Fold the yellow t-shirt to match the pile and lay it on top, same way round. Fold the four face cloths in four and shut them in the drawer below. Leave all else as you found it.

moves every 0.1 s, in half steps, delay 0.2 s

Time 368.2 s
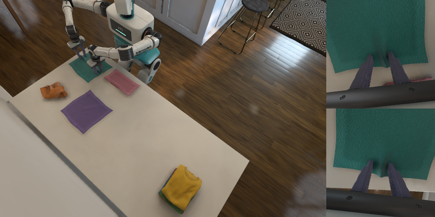C562 R354834540507600493430500428037e332759617 L392834503492599507569500572037e458735465

R500506500500500500497 L500506500500500500497
hold
hold
hold
R500506500502500499497 L502506499500500500497
hold
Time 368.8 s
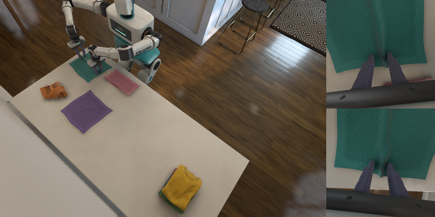C562 R354834540506600493430499428032e332759617 L392834503492599507569500572032e458735465

R500506500500500500497 L500506500500500500497
hold
R501506502499500498497 L502506499500500500497
hold
R501506502500500500497 L502506499502500499497
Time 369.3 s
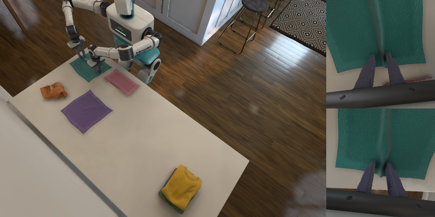C562 R354834540506600493430499428024e332759617 L392834503491599507569501572024e458735465

hold
R500508500502500499496 L500506500499500498496
R500506500
hold
hold
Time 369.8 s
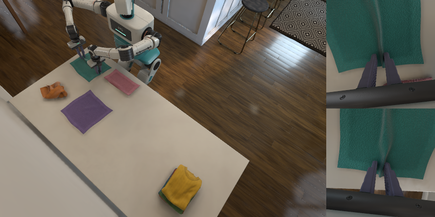C562 R354834540507600493430500428018e332759617 L392834503492599507569500572018e457735466

R500506500500498500494 L500506500500500500494
hold
R501504502
hold
R501506502502500499495 L501506497500500500495
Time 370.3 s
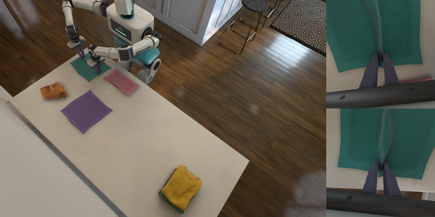C562 R354834540506600493431499428013e332759617 L392834503492599507569500572014e457735466

hold
R501504502
hold
hold
hold
R501506502
hold
L501508497
hold
hold
L501506497
hold
hold
hold
R501504502
hold
R501506502
hold
hold
L501508497
hold
hold
L501506497
hold
hold
hold
hold
hold
hold
L501508497
hold
hold
L501506497
hold
hold
hold
hold
hold
hold
L501508497
hold
hold
L501506497
hold
hold
hold
hold
hold
L501508497
hold
hold
L501506497
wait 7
R501492502499500498500 L501492497
R499478503 L501478497
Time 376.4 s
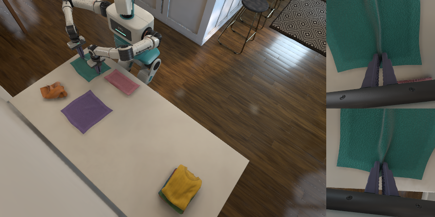C562 R354833540507600493431500428007e332759617 L392833503492599507569500572008e458735465

R499468503 L502468499500502500495
R501466502 L502466499
R500466500501502497500 L502468499
R501466502 L500466500501500497500
R500466500503500498500 L503466501502500496500
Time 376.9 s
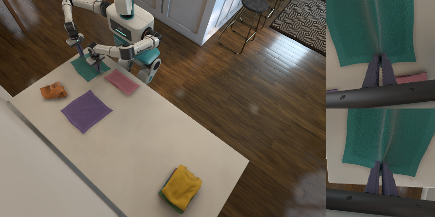C562 R354825540508599493430501428007e332757619 L392825503492599507570500572005e460732465

R499468503505498497500 L502468503504498495500
R499468503504498495500 L502470503504498495500
R499468503504498495500 L503468505504498495500
R501468504507498496500 L503466505505498494500
R501468504507498496500 L503468505505498494500
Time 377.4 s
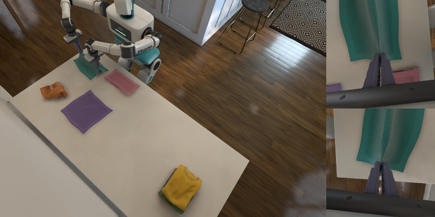C562 R354816541512599496432506427007e332755617 L393816504496599511568495573005e461729466

R502470503505498497500 L504472507505498497500
R504474507507498496500 L507474510505498494500
R505476511507498493500 L510476515507498493500
R508480516509496492500 L512480518509498492500
R512484518510496490495 L516484520510498490500
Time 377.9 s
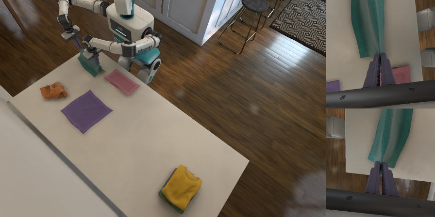C562 R355808542517599502433513427006e331753615 L395809507500599516567488573005e462728466

R513486520512498492500 L519486524510498490500
R515486522512498492500 L519486524510498490500
R516486523510498490500 L518486526512496489500
R516488523510498490500e500492500 L518488526512496489500e497500502
R516492523510498490500 L520492525510498490500
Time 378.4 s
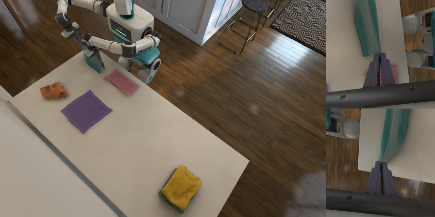C562 R360804549526596512437526427004e331752613 L400804514509596527563473573005e462728465

R518494526510498490500 L522494529509498492500
R519498528512498492500 L523498530509498492500
R522500529510496493500 L524500532509498492500
R523502530510496493500 L526502531510498493500
R523502530509498492500 L525502534510498493500
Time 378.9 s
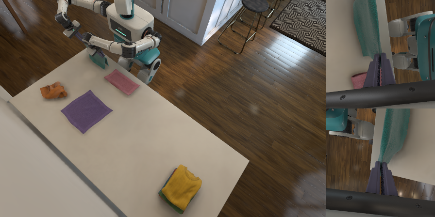C562 R364803555531593521441536428004e331752615 L405803521515593534559464572005e462729465

R523504530509498492500 L525502534509498492500
R521504531510498493500 L525504534509498492500
R519502528510498493500 L523504530510498493500
R513500515 L514500517507498496500
L506500505
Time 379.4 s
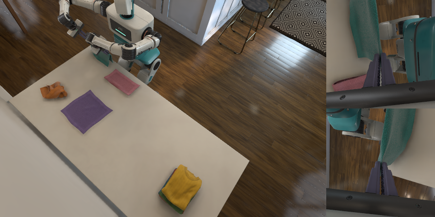C562 R370804563537588529445546431004e332753617 L412804530520588542555454570005e462732464

L503500501
R500500500502500499500
hold
hold
hold
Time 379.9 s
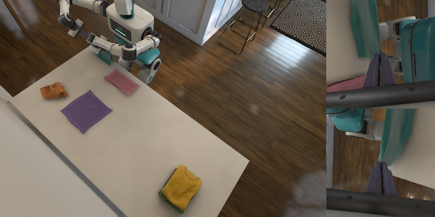C562 R371804564538588530445547431004e332753617 L413804531520588543555453569005e463732463

hold
hold
hold
L500500500
hold
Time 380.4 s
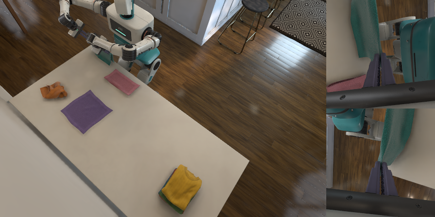C562 R371804564538588530445547431004e332753617 L413804531520588543555453569005e463732463

hold
hold
hold
R499490498 L499490498
R498480497 L498478497
